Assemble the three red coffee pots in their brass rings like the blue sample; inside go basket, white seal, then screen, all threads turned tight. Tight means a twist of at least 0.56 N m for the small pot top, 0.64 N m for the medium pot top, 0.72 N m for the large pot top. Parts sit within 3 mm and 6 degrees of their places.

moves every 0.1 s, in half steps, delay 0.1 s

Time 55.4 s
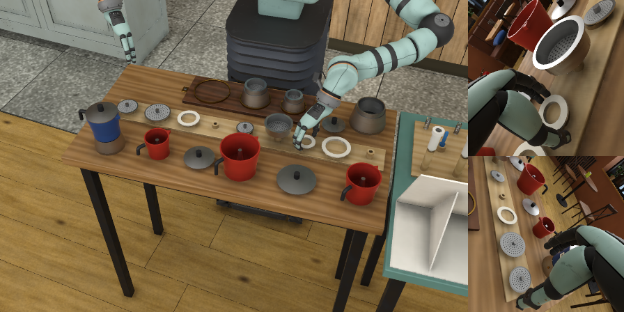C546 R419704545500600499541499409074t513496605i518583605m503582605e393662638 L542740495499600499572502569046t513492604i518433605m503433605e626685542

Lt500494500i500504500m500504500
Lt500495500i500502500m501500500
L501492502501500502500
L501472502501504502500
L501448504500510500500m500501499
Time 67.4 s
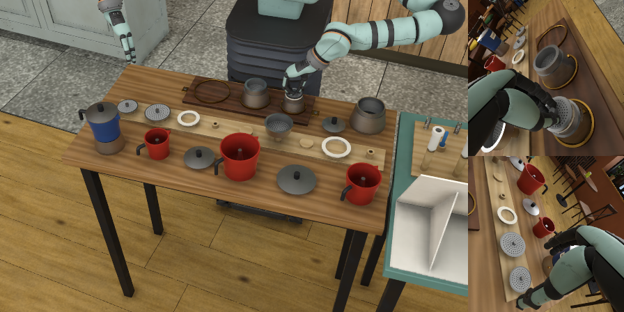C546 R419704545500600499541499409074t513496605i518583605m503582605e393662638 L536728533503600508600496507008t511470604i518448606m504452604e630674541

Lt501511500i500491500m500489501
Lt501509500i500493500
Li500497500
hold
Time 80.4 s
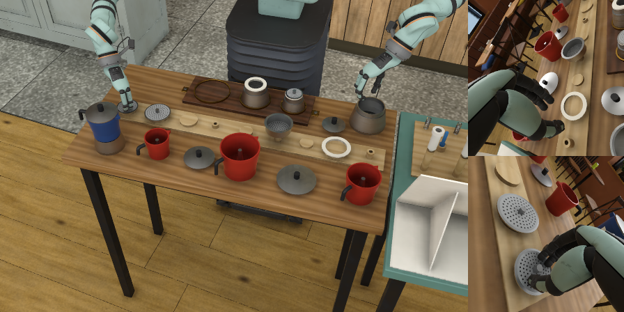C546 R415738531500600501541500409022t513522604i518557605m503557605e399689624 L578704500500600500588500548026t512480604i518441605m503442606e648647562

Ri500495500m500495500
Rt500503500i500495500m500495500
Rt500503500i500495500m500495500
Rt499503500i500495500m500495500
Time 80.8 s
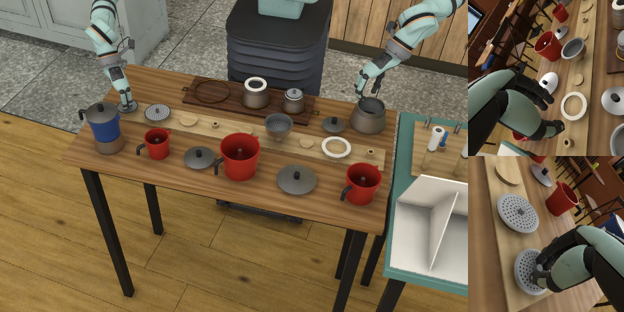C546 R415738531500600501541500409010t513527604i518550605m503550605e399689624 L578704500500600500588500548026t512480604i518441605m503442606e648647562

Rt499503500i500495500m500494500
Rt500504500i500495500m500494500
Rt501500500i500498500m500498500
Rt501504499i499497498m500500499
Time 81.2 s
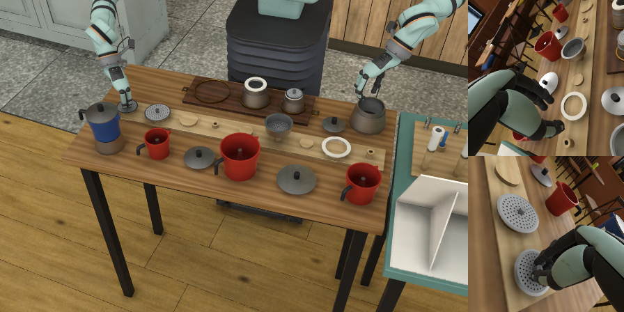C546 R415738531500600501541500409005t513529605i518547606m503544606e399689624 L578704500500600500588500548026t512480604i518441605m503442606e648647562

Rt501506498i499496498
Rt501508498i500494498m501498499
R503486503
R505464503
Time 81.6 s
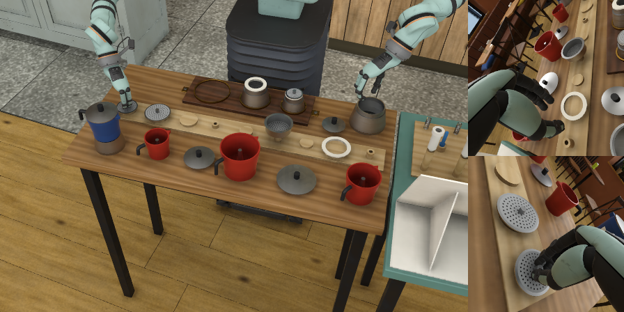C546 R415737531500600501541500409003t513530604i518547606m504544605e399689624 L578704500500600500588500548026t512480604i518441605m503442606e648647562

R524448504t500506498i499494498
R554446507
R580454511
R593464511
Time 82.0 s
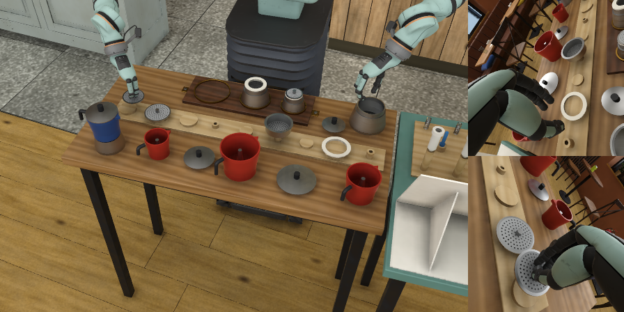C546 R426727532500600501541501409003t512530604i518546606m504544605e397684623 L578704500500600500588500548026t512480604i518441605m503442606e648647562

R601472511e506508476
R603478512e510516468
R601480513e514516461
R601480513e518518453
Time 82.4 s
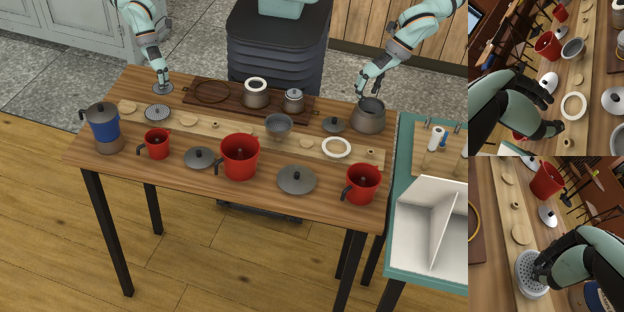C546 R448722534500600501541501409003t512530604i518546606m504544605e399686617 L578704500500600500588500548026t512480604i518441605m503442606e648647562

R603480512
R603480512t502506498
R603480512
R601480513
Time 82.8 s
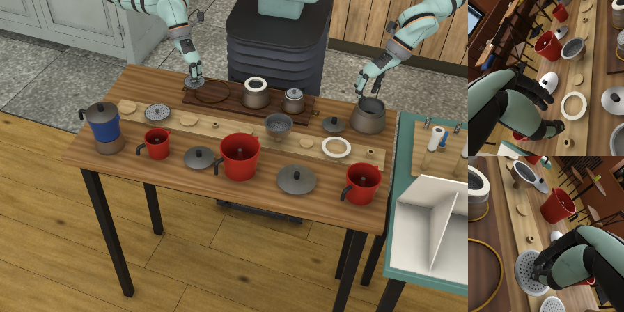C546 R474718537500600501541501409003t513530604i518546606m504544605e405689603 L578704500500600500588500548026t512480604i518441605m503442606e648647562

R601480513
R601480513
R602484515e565512421
R598488514e571512428
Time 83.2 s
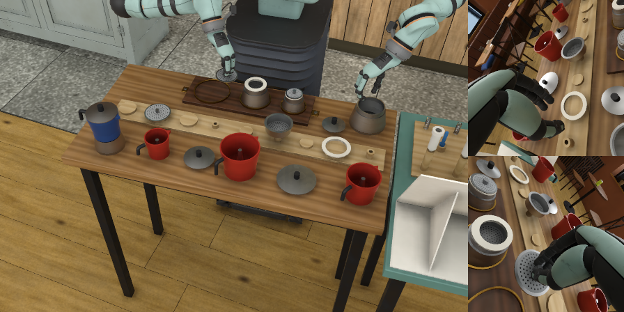C546 R496715539500600501541501409003t513530604i518546606m504544605e417691586 L578704500500600501588500548026t512480604i518441605m503442606e648647562

R582498510e563512445
R563512509
R538516508
R514506506
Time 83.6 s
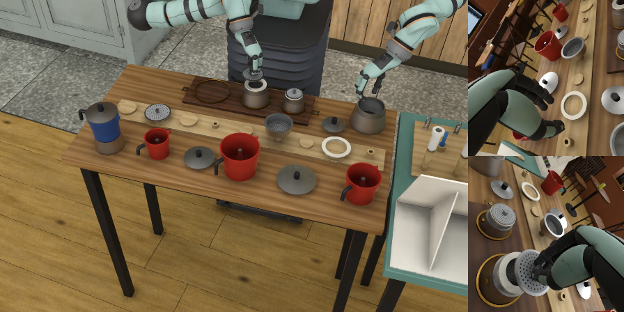C546 R508717541500600501541501409003t513530604i518546606m504544605e428694577 L578704500500600501588500548026t512480604i518441605m503442606e648647562

hold
hold
R498498501
R498508501498500499500
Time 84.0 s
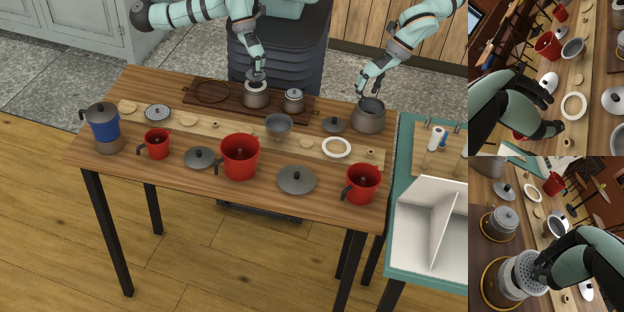C546 R509718541500600501541501409003t513530604i518546606m504544605e429694577 L578704500500600500588500548026t512480604i518441605m503442606e648647562

R499526502492500494500
R499534504492500494500
R497528505495500497500
R499516502t501504499i499496498
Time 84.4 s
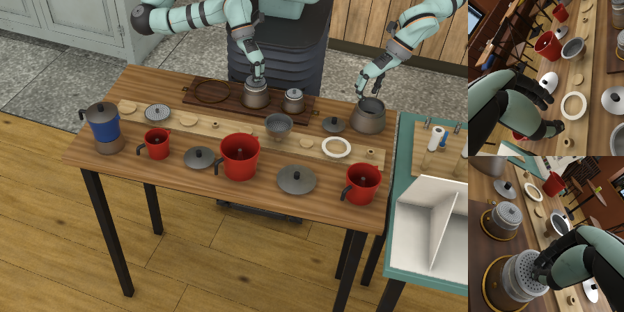C546 R508725541503600496541495409003t513530604i518546606m504544605e428701582 L578704500500600500588500548026t512480604i518441605m503442606e648647562

hold
Ri500496499m499500500
hold
hold
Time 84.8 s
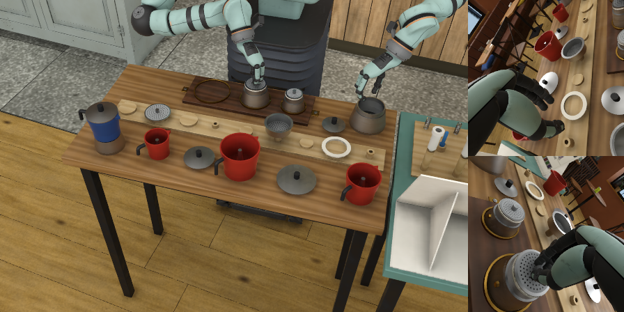C546 R509725541503600496541495409003t513530604i518547606m503544605e428701582 L578704500500600501588500548026t512480604i518441605m503442606e648647562

Rt500502500i499498499
Rt500499500i499500500
Ri500501500m500501500
Rt500498500i500502500m500502500
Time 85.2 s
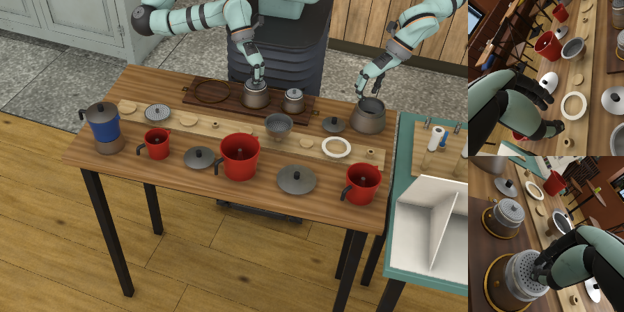C546 R509725541503600496541495409005t513528604i518548606m503544605e428701582 L578704500500600500588500548026t512480604i518441605m503442606e648647562

Rt500498500i500503500m500503500
Rt500497500i500503500m501503500
Rt500492500i500509499m501512500
Ri500509499m500512500
Rt500495500
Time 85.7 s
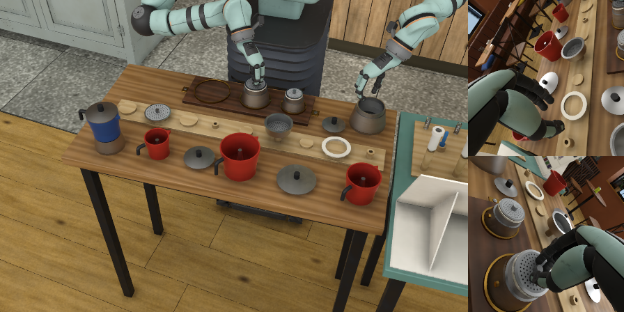C546 R509725541503600496541495409021t513522604i518556605m504554605e428701582 L578704500500600500588500548026t512480604i518441605m503442606e648647562

Ri500503500
hold
Rt500499500
L498498492500492500500t500505500i500495500m500494500
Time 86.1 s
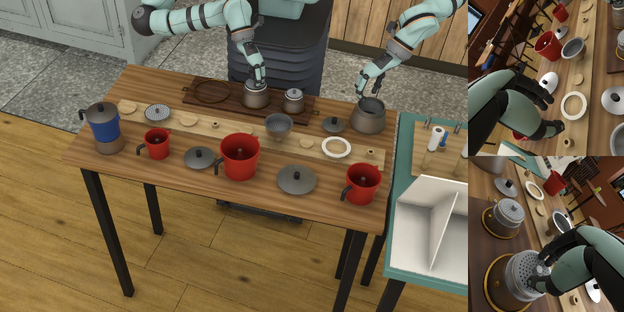C546 R509725541503600496541495409026t513520604i518559605m503558605e428701582 L578704500500600500588500548026t512480604i518441605m503442606e648647562

R499496502 L495502476500476500500t500511500i500489500m500489500
L494506464500466500500t500516500i500484500m500485500
L493506460498464499500t500518500i500483500m500483500
R499490502 L493506460498464499500t501518500i500482500m500482500
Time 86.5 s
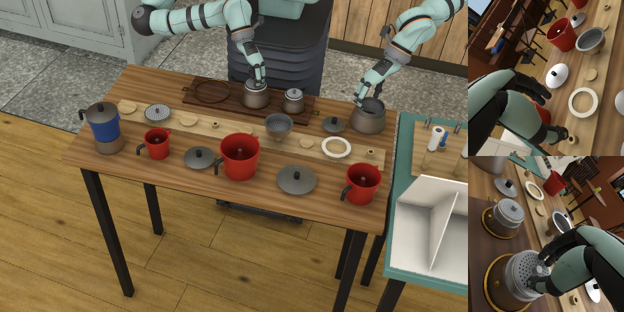C546 R509725540503600496541495409026t513520604i518559605m503558605e428701582 L577705493500600501575500566056t512495605i518425606m503426606e646650558

R499480502 L493506462498464501500t501518497i500483497m500482498
R491476507499502496500 L493504462498464501500t500515496i500486496m500485497
R477476515500504492500 L495506460499464498500t500509496
R470482519500508485500t500494500i500506500m500506500 L493506460499464498500i500496498
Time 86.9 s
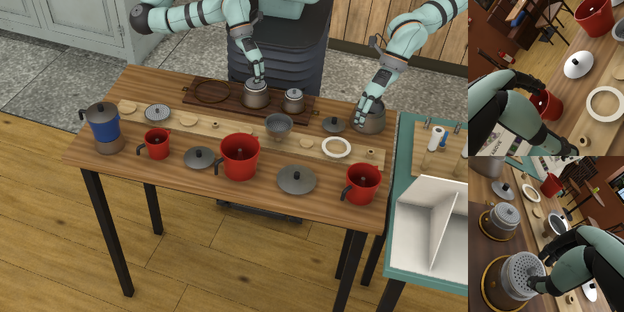C546 R506720542508600496538493408027t513520604i518559605m503558605e425699583 L576708482500600501551499586081t513514601i518406602m503406603e642654552

R473492516500514477500t500489500i500512500m500512500 L493504462498464499500
R477500513500518471500t500484500i500516500m500516500 L493506462498464499500t501501500
R480504512500518469500t500482500i500517500m500518500 L495506462498464501500t500501500
R480504512499518469500t500484500i500517500m500518500 L495506462498464501500
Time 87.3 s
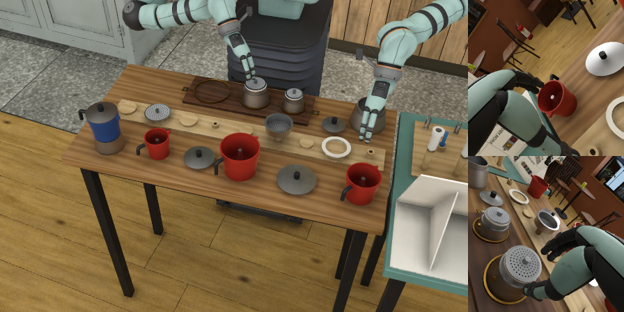C546 R502720545529596494524486404064t513502605i518578606m503578605e418704596 L575710473499600501526499597081t513516601i518406601m503406603e637659546

R480504512500518469500t500483497i500517497m500518498 L495506460498464499500
R480506512498520470500t500487496i500512496m500513498 L493508460499464498500
R482506511498520470500t500491497i500506497 L493508462499464498500
R482506511499518469500 L495508462498464499500
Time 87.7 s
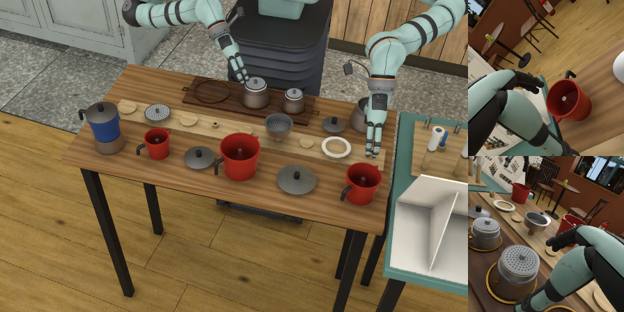C546 R499721546546588488508482402081t513487602i518590604m503593604e415711611 L574712465500600501502499600081t513516601i518406601m503406603e629662539

R483506513500518469500 L495510462498464499500
R483508513499518469500 L493512462498464499500
R483508513498518470500 L494514464498464499500
R484508511497520468500 L496520470499466498500
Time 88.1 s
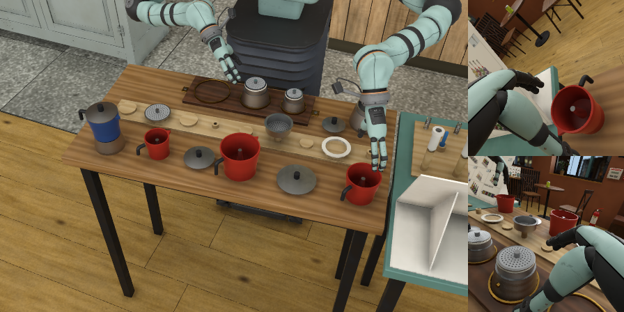C546 R495723548564574480490482402081t513486601i518590604m503593603e416715628 L573715456500600500475500597081t513516601i518406601m503405603e620666533

R484510511499520467500 L498528478500468500500
R487512512500518469500 L498524486498476501500
R489512512500518469500 L499510496
R490514509500520469500 L500500500
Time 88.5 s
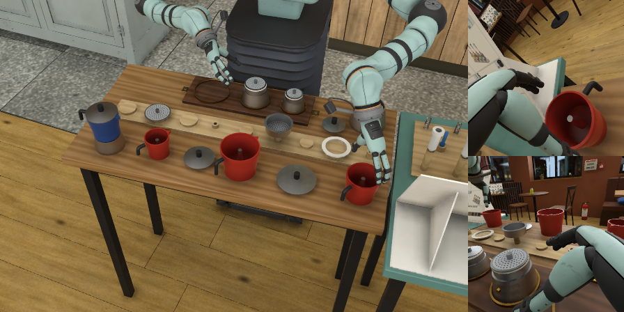C546 R492726550578555469470488405081t513486601i518590604m503593603e421720643 L572720452500600500459500591081t513516601i518406601m503405603e613669530

R495516505498520470500 L501498502
R501518504498518470500
R506516500499518469500
R517518493501518473500
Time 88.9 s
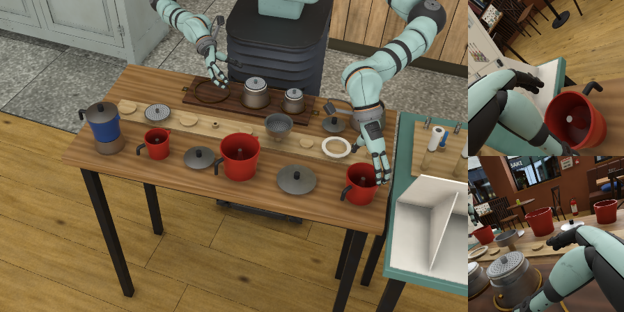C546 R493729550583536457455496411081t513486601i518590604m503593603e433726655 L572720452500600500459500591081t513516601i518406601m503405603e613669530

R528522488500514477500
R540524480500510485500
R553524473
R554520472499500498500
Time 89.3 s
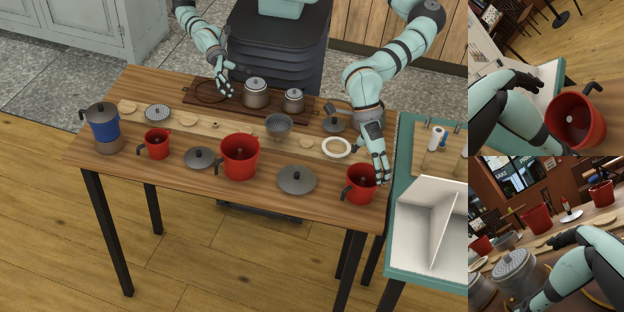C546 R501734545583528452450500414081t513486601i518590604m503593603e450733654 L572720452500600500459500591081t513516601i518406601m503405603e613669530

R545514477
R529508485
R511502495
hold
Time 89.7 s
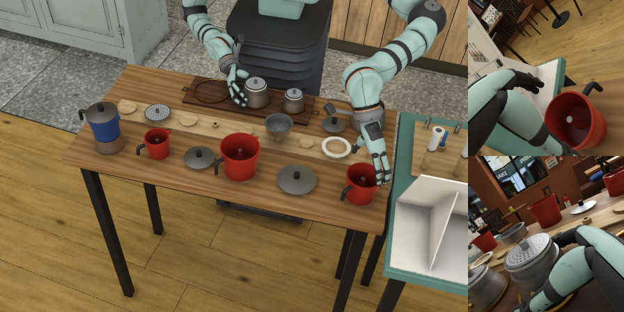C546 R508737541583527452450500413081t513486601i518591604m503593603e456735651 L572720452500600500459500591081t513516601i518406601m503405603e613669530

hold
Rt500506503i500493502m500494502
Rt500511503i500488502m500489502
Rt500512503i500487501m500488502
Rt500509501i500503499m500489500
